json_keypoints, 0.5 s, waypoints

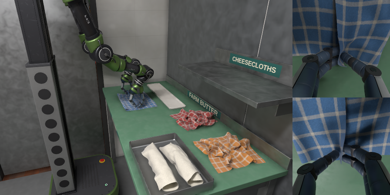R 420 -68 824, 2 -1 -100, 100 1 2, 3, tips 0 -12 144, 12 8 146, -12 7 146. L 410 185 824, 2 0 -100, -100 0 -2, 0, tips 0 7 145, 12 -7 146, -12 -7 146. Base. Camera 104 -1257 1393, 28 88 -39, 95 -31 -1
{"right": {"points": [417.7, -67.8, 944.1, 408.0, -68.5, 823.9, 431.1, -68.3, 824.3], "thumb": [0.0, -12.4, 144.1], "index": [11.5, 8.0, 145.6], "middle": [-11.5, 7.4, 145.6]}, "left": {"points": [407.4, 185.3, 944.2, 399.6, 185.4, 824.1, 419.6, 185.5, 824.4], "thumb": [0.0, 7.3, 144.6], "index": [11.5, -7.2, 146.2], "middle": [-11.5, -7.4, 146.3]}, "base": [0.0, 0.0, 0.000]}

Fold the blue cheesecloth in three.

{"right": {"points": [429.4, -67.5, 944.6, 407.2, -68.2, 824.3, 455.1, -67.9, 825.0], "thumb": [0.0, -23.0, 145.6], "index": [11.5, 22.3, 146.5], "middle": [-11.5, 21.9, 146.5]}, "left": {"points": [418.4, 185.2, 944.0, 396.8, 185.4, 823.6, 444.4, 185.5, 824.5], "thumb": [0.0, 23.0, 145.6], "index": [11.5, -22.0, 146.6], "middle": [-11.5, -22.2, 146.6]}}
